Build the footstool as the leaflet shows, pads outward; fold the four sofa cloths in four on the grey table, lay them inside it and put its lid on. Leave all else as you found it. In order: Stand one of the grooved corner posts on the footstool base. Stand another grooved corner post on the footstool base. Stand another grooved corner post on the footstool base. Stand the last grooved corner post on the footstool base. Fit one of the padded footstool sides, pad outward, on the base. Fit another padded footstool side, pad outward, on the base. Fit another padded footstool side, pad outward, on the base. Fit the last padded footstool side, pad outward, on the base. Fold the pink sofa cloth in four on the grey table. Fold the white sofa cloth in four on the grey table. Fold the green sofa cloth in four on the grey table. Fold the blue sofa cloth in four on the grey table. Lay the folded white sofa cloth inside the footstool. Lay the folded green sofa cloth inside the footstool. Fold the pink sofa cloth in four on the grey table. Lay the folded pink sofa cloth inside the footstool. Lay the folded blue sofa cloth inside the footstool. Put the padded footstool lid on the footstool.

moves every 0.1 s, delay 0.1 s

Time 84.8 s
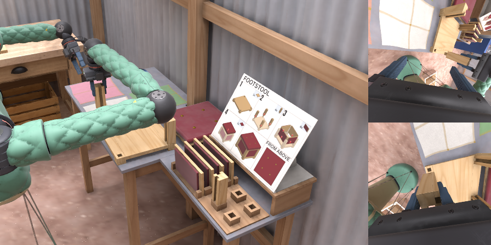C532 R402713662500600500589500545040e475672560 L372708714543576451537436433110e223680732

R499501499
R499505499
R499510499
R499514499
R499518499
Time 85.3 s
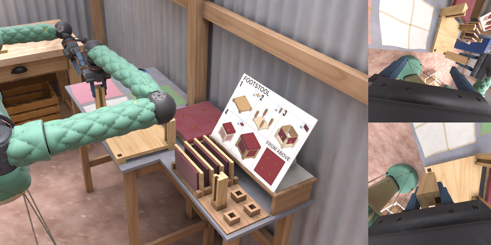C532 R402717662500600500589500545040e475674560 L372708714543576451537436433110e223680732

R499520499501500501500
R499521499
R499521499
R499518499
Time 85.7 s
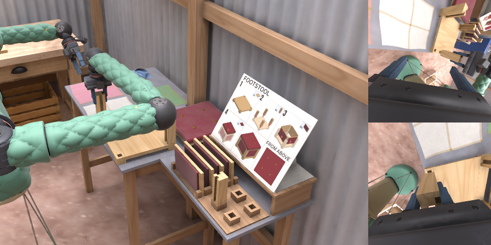C532 R401726662499600500589500545040e475681560 L372708714543576451537436433110e223680732

R499515499
R500511499
R500507499
hold
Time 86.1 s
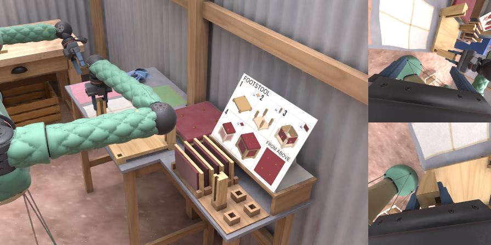C532 R401733663499600500589500545040e475684560 L372708714543576451537436433110e223680732

hold
hold
R500500498
R500502498
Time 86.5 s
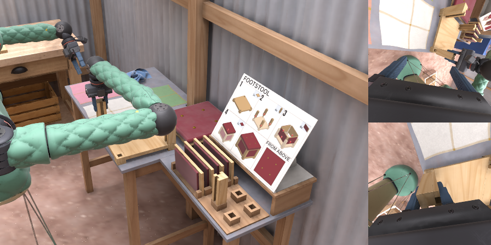C532 R401734662500600500589500545040e475684560 L372708714543576451537436433110e223680732

R500504498
R499504499e499500503
R499504499e498501504 Le505503503
R499503499
